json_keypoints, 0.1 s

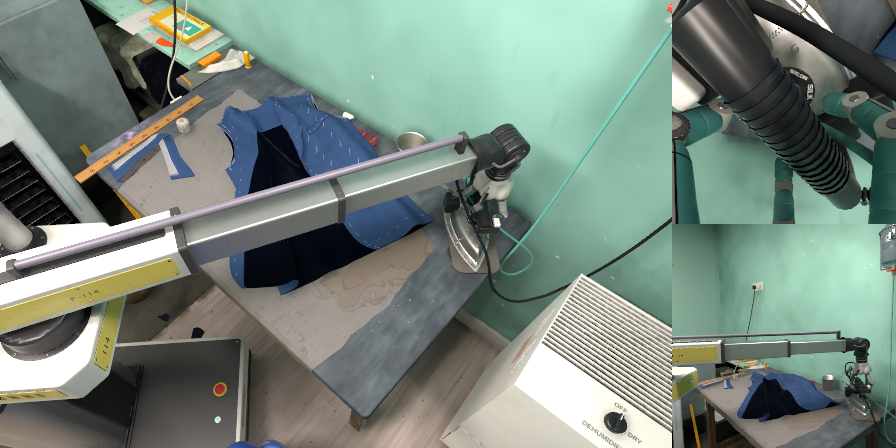R 1022 302 920, 11 6 -99, -36 93 2, 72, tips 0 -44 147, 38 22 147, -38 22 147. Camera 568 -354 1840, 5 56 -83, 100 -7 1
{"arm": {"points": [1009.2, 294.5, 1039.4, 1038.6, 258.9, 919.5, 1005.1, 344.6, 921.1], "thumb": [0.0, -43.6, 146.6], "index": [38.3, 22.0, 146.7], "middle": [-38.5, 21.9, 146.7]}}

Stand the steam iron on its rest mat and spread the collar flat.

{"arm": {"points": [1006.7, 299.8, 1039.8, 1036.7, 261.8, 920.7, 1003.7, 347.9, 920.6], "thumb": [0.0, -44.5, 146.6], "index": [38.2, 22.1, 146.8], "middle": [-38.7, 21.8, 146.9]}}
